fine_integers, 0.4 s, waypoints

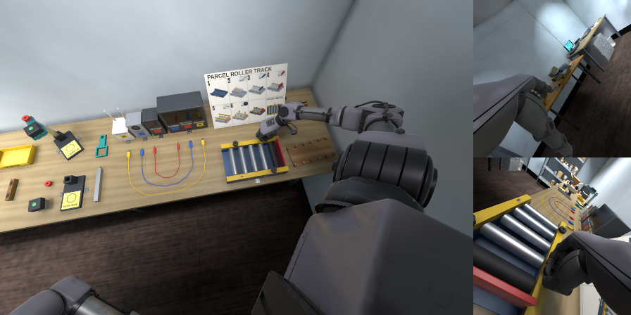R 283 -516 77, -1 0 -100, 79 62 -1, 22, tips 15 27 124, 22 63 125, 5 64 125, -11 41 61, -27 37 56. L 436 496 297, -26 37 -89, 11 -91 -41, 96, tips 15 12 123, 26 -105 124, 5 -106 125, -16 -106 122, -40 -102 103. Base. Head -60 68. Camera 189 -49 924, 19 -32 -93, -87 -50 0
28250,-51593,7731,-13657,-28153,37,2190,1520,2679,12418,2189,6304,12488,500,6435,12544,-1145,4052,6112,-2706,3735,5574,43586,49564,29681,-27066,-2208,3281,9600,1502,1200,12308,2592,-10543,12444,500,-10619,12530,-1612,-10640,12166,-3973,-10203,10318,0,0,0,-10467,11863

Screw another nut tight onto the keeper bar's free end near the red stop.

28355,-51702,7800,-20526,-23741,12,704,1604,3733,12166,2137,5747,12338,500,5764,12349,-1148,4153,5672,-2707,3785,5338,43575,49530,29664,-27056,-2205,3279,9600,1500,1194,12310,2592,-10539,12445,500,-10616,12531,-1612,-10639,12166,-3972,-10202,10319,-9,-2,-3,-10464,11863
